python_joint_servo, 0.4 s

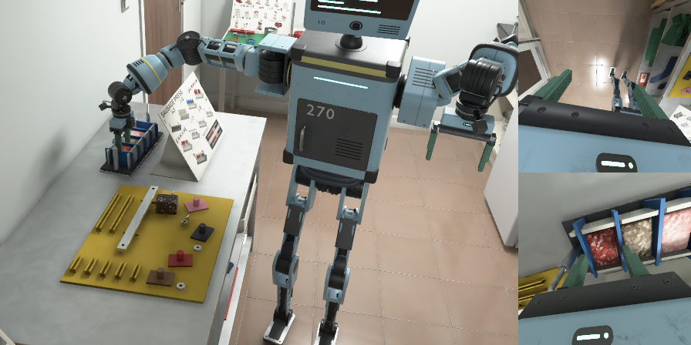R joints 95 104 -119 69 -78 62 47, 147 -773 98, -1 -1 -100, -99 -10 1, 61. L joints -27 144 38 74 134 -93 18, 479 354 506, 0 0 -100, 0 -100 0, 110. Torso joints 518. Base. Camera 1676 225 1130, -81 -24 -54, -33 94 7
right.servo_j([1.662, 1.812, -2.073, 1.213, -1.367, 1.074, 0.819])
right.gripper.move(0.061)
left.servo_j([-0.469, 2.522, 0.661, 1.285, 2.330, -1.618, 0.322])
left.gripper.move(0.110)
torso.move(0.518)
base.move(0.000, 0.000, 0.000)

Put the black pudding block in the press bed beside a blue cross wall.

right.servo_j([1.699, 1.895, -1.881, 1.291, -1.494, 1.273, 0.855])
right.gripper.move(0.074)
left.servo_j([-0.468, 2.522, 0.661, 1.285, 2.330, -1.618, 0.323])
